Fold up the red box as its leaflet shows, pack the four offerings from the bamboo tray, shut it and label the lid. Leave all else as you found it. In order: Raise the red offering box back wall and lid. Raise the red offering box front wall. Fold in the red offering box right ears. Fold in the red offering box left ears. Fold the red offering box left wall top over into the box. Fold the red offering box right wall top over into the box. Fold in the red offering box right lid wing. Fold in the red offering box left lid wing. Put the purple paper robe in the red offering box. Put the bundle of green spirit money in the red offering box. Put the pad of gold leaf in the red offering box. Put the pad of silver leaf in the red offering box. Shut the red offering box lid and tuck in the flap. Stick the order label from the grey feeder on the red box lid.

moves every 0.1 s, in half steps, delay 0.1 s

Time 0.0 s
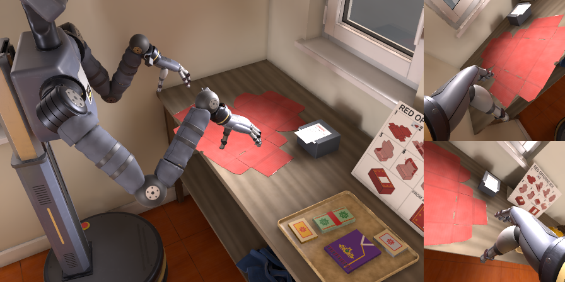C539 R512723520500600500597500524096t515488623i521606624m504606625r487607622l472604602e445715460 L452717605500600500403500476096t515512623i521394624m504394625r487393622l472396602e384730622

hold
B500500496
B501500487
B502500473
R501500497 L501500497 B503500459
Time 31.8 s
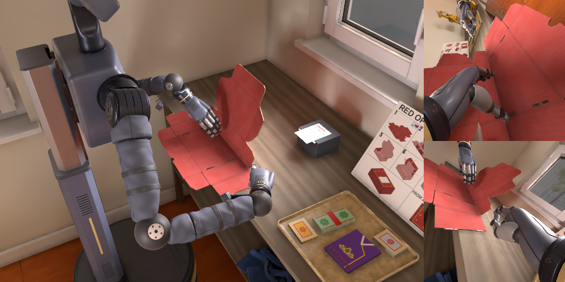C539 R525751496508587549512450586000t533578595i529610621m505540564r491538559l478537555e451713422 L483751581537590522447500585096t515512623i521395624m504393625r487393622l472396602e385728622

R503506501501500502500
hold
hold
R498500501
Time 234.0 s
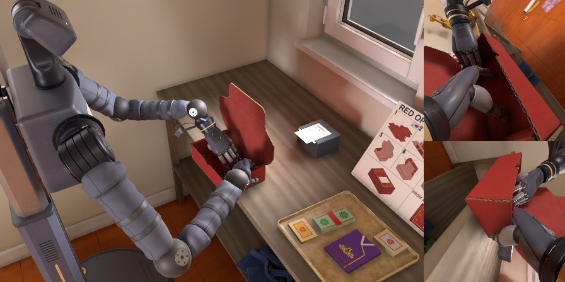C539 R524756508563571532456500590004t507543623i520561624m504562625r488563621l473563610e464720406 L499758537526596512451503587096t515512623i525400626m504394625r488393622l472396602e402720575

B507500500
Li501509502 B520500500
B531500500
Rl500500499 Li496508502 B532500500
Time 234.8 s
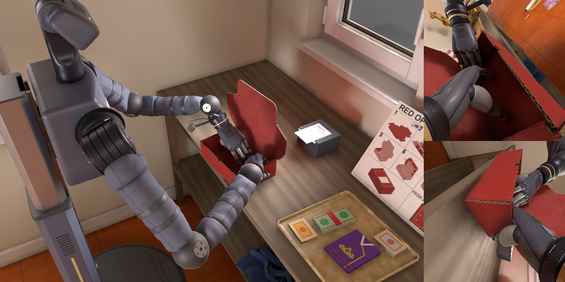C539 R534756513563571532455500589004t507543623i521561623m504563625r488564621l473564609e475720411 L510759543526596511452503588096t515512623i521400625m504394625r488393622l472396602e414720581

Li500509502
hold
hold
R503500501500502500500t508520491i500494498m500494498r500498499l500499500 L499510503500492500500i501509502
Rt502506498i500498499m500498499r500499500l500499500 L495516504503484501500
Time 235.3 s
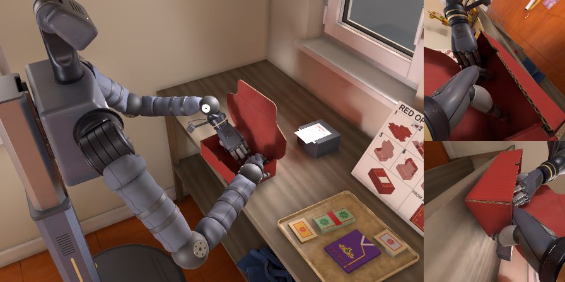C539 R534756514563571532455500589004t507543623i521561623m504563625r487564621l473564609e475720412 L510759542526596512452502588096t515512623i520400626m504394625r488393622l472396602e413720581

R503500501t499499500i500501500m500501500r500501500l500501500 L492522507505480502500
R500498500t499498500i500502500m500502500r500502500l500503500 L487528510506482504500t503500500
R503498501t500497500i500503500m500503500r500503500l500504500 L491528510506488504500
R503494501t501495500i500504501m500504500r500504500l500505500 L496528510i500510502
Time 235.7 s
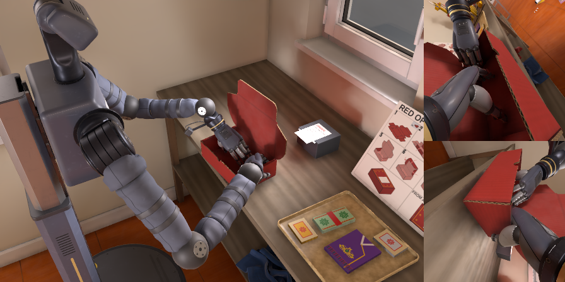C539 R534755513563571531456500590008t507541623i521563624m504565625r487565621l473565609e475720412 L508759542526596513443504582096t511512623i521399626m504394625r488393622l472396602e410723580

R497474499t504480500i500515501m500513500r500511500l499512500 Lt507500500
R490450496t505473501i500523502m500519501r500516501l499519500 Lt508500501
R486440493496496506500t505469501i500528501m500525500r500523501l499523498 Lt508500501i502509502
R484438493493492516500t504471500i500528499m500522501r500523501l500523495 Lt509500501
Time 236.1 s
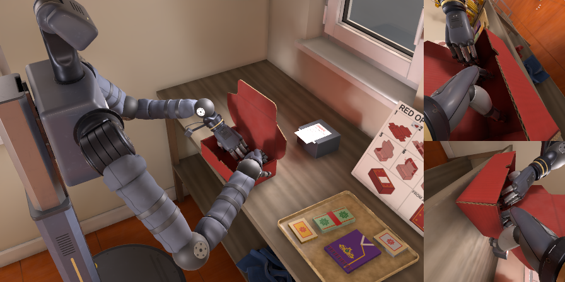C539 R533749513564570531456500590037t511525624i521577625m504577625r487576622l472578609e476719410 L508759543526595514441504581096t511512622i520399625m504394625r488393622l472396602e409723580

R483434490492490529500t503474499m500522499r500524499l500518493 Lt509500500
R479428485497494540500 Lt509500500
R478420472505504550500t501490498m500508499 Lt510500500
R478414466512514558500i500501500 Lt511500500
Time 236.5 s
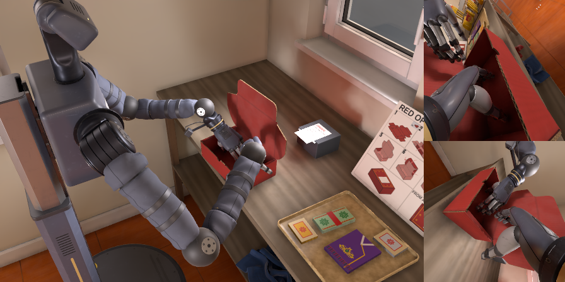C539 R528734510547582532451494587096t515491624i521605624m504604625r487605622l472603603e483712408 L509759543526595515441504581096t513512623i520399625m504394625r488393622l472396602e409723580

R485410467518520562500 L494528507i502510502
R497408477520518561500t500499500e507490495 Lt511500500
R525410503523512551500
R551414529525508540500
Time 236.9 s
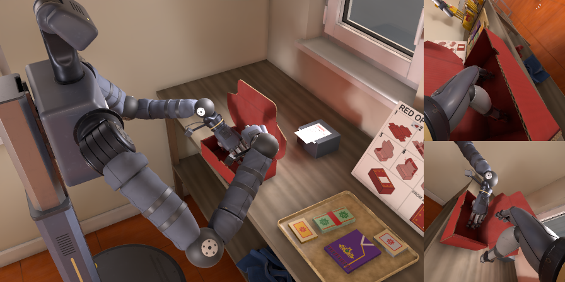C539 R523715503513591539471466589096t515488623i521606624m504606625r487607622l472604602e485708404 L509759543527595515441504581096t514513622i521399625m504394625r488393622l472396602e409723580

R567422549526504528500 Lt510499500
R575428558526500522500 Lt509499500
R577428562527500519500 Lt507498500
R571434560525500518500 Lt505498500
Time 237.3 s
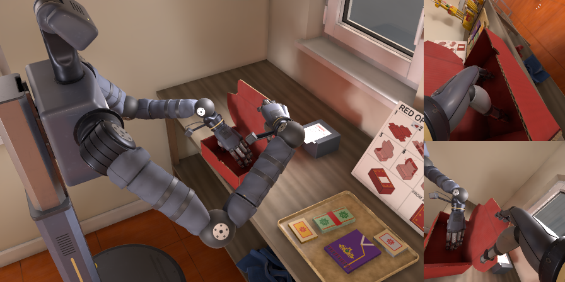C539 R535696512493583556484444581096t515488623i521606624m504606625r487607622l472604602e494705419 L509759543527595515441504581096t516513622i521399625m504394625r488393622l472396602e409723580

R545460538515502511500
Lt501497500
Lt503497501
hold
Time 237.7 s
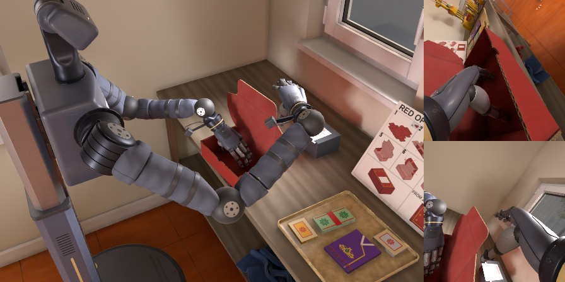C539 R544686521486574565490433574096t515488623i521606624m504606625r487607622l472604602e499701431 L509759543526595514441504581096t515512622i521398625m504394625r488393622l472396602e409723580

Lt503497501
R505504502500500500500 Lt505497501
Lt504497501i503510502
R503502503 Lt500497501
Lt505497501
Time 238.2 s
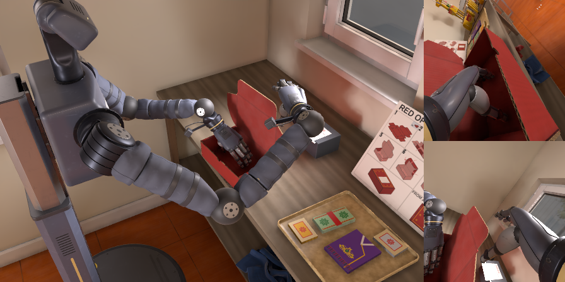C539 R544686521486574566490433574096t515488623i521606624m504606625r487607622l472604602e499701431 L508759543526595514441504580096t513512622i520398625m504394625r488393622l472396602e409723580

Lt504497501i503511503
Lt504497501
Lt503497501
Lt500496501
Lt505497501i503510502
hold
Lt503496501
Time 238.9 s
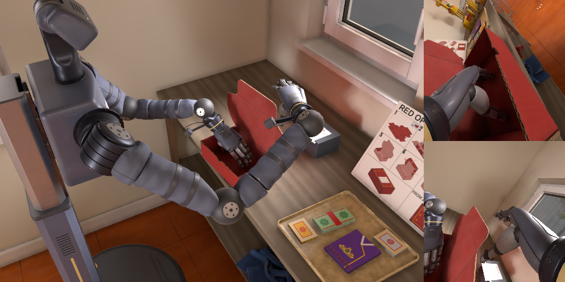C539 R544686521487574566490433574096t515488623i521606624m504606625r487607622l472604602e499701431 L508759543527595514441504580096t514512622i521398625m504394625r488393622l472396602e409723580

Lt505497501
Lt501496501
Lt505497501
Lt504497501
Lt505497501
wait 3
Lt503497501
hold
Lt504497501
Lt501496501
R503504503 Li503511502
R494518528496496501500 Lt503497501
R483538565493490505500 Lt504497501
R478550574493488505500 Li503512503
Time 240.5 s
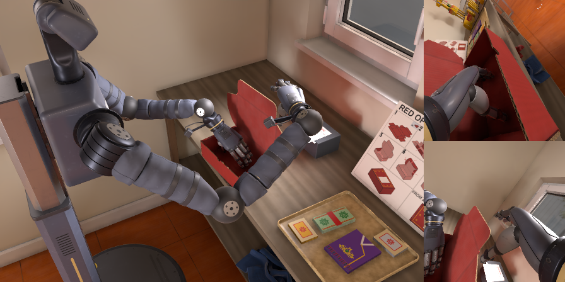C539 R542689524485575564489434574096t515488623i521606624m504606625r487607622l472604602e499701432 L508759543527595514441505580096t514512621i521398625m504394625r488393622l472396602e409723580

R476554559
R478548532502498495500
R482538514509500486500 Li503511502
R486526501516500476500
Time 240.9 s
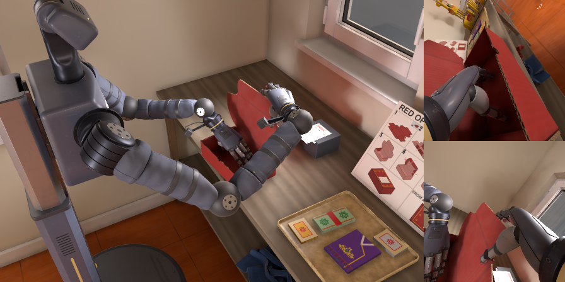C539 R537699535483576563484435574096t515488623i521606624m504606625r487607622l472604602e497705440 L508759543527595514441505580096t514511621i521398625m504394625r488393622l472396602e409723580

R486518497519500471500
R489514494520500468500
R490514496519500467500 Li503512503
R492520497521500466500t497501500
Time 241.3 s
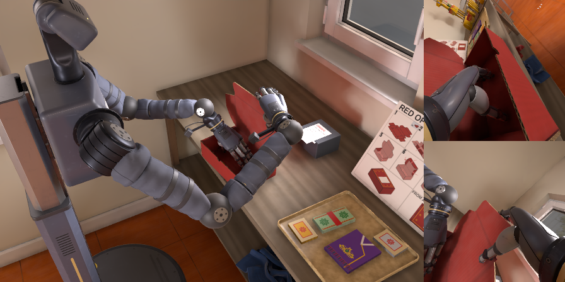C539 R534701534499568573470430565096t518487623i520608623m504606625r487607622l472604602e491712437 L508759543527595514441505580096t514511621i521398625m504394625r488393622l472396602e409723580

R492526497521498466500t495501500i502497501
R493534499521498466500t493501500i503496502 Li503511502
R495540498520498464500t492501500i503494502
R492548497519498467500t492500499i504494502
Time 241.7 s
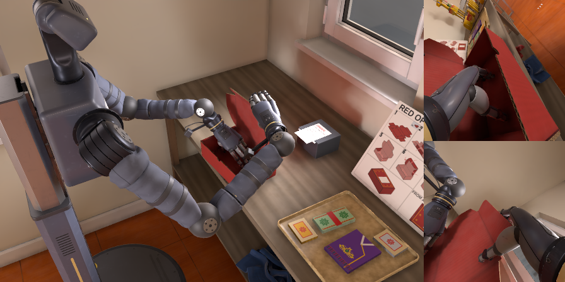C539 R532703533514554583453430554096t518488623i520609623m504606625r487607622l472604602e484719435 L508759543527595514440505580096t514511621i521398625m504394625r488393622l472396602e409723580

R490556496517500467500t494500499i503493502e458530497
R492564497512500476500i503495502e464524497 Li503512503
R496568500506498489500t497498499 Li503511502
R507572506497498503500 Li503512503
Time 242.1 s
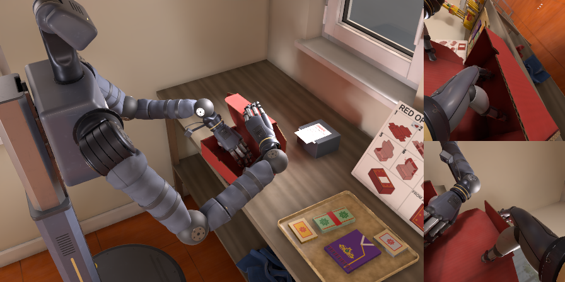C539 R529713531524541588440435546096t513490623i521607624m504606625r487607622l472604602e475726434 L508759543527595514440505580096t514511622i521398625m504394625r488393622l472396602e409723580

R519568514488498513500t498497499 Li503511502
R521550515488498513500t499497499 Li503512503
R512526508i502494502 Li503511502
R487498484t500498499i501495501m500497501
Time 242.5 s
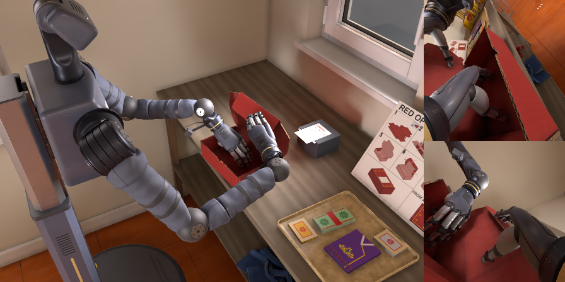C539 R531724533519546587445432548096t512488623i523605624m504608625r487607621l472604602e475726437 L508759543527595514441505580096t514511621i521398625m504394625r488393622l472396602e409723580

R461476455t501499499i500496501
R449458437498500501500t502500501 Li503512503
R450450429497500503500t502505502i498499501r500498500l500499501 Li503511503
R472454421492500512500t502518502i498489500m501499500r500489500l500493504
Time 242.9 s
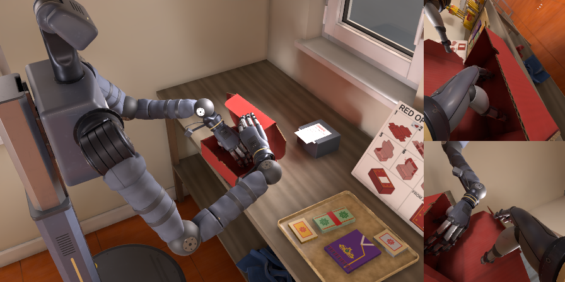C539 R522717523520547586445433549096t514487622i523601625m503607625r487607621l472604602e469728428 L508759543527595514441505580096t514511621i521398625m504394625r488393622l472396602e409723580

R500466414486500523500t501518502i498488500r500488500l500491505e509474421
R521472408484498530500t500514501r500488500l500491505e522462426
R529476406482498531500t500511500i500491499r500488500l500490504
R523484435487500522500t500505500i500496500r500488500l500489503
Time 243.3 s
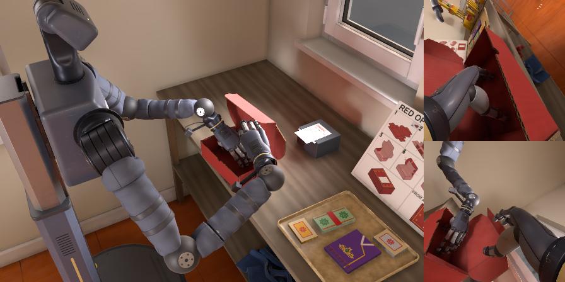C539 R522709503511558581456430556078t515505625i521589626m504606625r487594622l472594607e470724411 L508759543527595514441505580096t514511622i521398625m504394625r488393622l472396602e409723580

R511496474493500509500t500505500i500495500r500495500l500494501
Rt500502500i500499500m500499500r500503500l500504499
Rt501512499i500494500m500496501
Rt500501500i500497500m500495500r500495500l499502499
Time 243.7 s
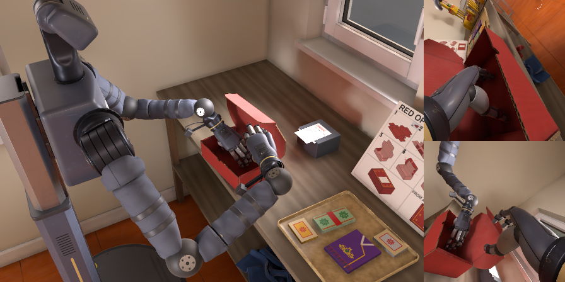C539 R523708497507563578461430560069t515511625i521584625m504606625r487588622l473586610e472719405 L508759543527595514441505580096t514511622i521398625m504394625r488393622l472396602e409723580

Rt500499500m500488500r500495500l499498500 Li502511502
Rm500489499r500495500l500497500
R503502501t500498500m500488500r500498500l499501499
Rm500488500r500498500l499503498
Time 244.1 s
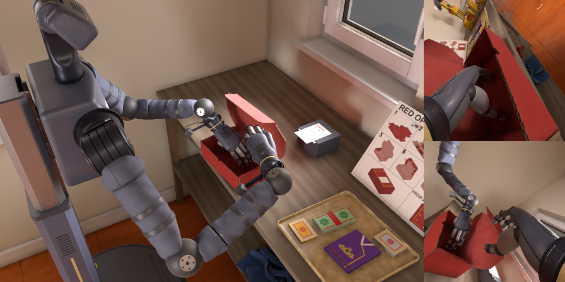C539 R523708497507563578461430560060t515513624i521581625m504594625r487584622l473583611e472719405 L508759543527595514441505580096t514511621i521398625m504394625r488393622l472396602e409723580

Rt500504500i500498500m500499500l499501498
Rt501518498i500491499m500498500
Rt500499500i500501500m499495500l499503498
Rt500495500l499501499
